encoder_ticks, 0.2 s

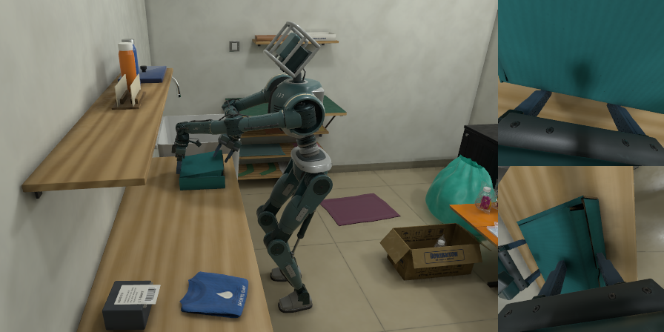R joints 65 25 -90 123 35 -98 7, 397 -46 92, 50 -2 -86, -86 3 -51, 56. L joints 79 -12 -99 29 83 -70 -138, 610 -40 54, 18 0 -98, 4 100 0, 100. Torso joints 407. Base. Camera 505 1747 866, -13 -90 -42, -99 14 0
2790,2333,1025,3451,2450,934,2122,56,2948,1907,927,2379,2993,1250,476,100,407,0,0,2048

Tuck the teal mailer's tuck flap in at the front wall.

2786,2330,1021,3456,2444,930,2129,62,2947,1907,927,2378,2993,1250,474,100,407,0,0,2048
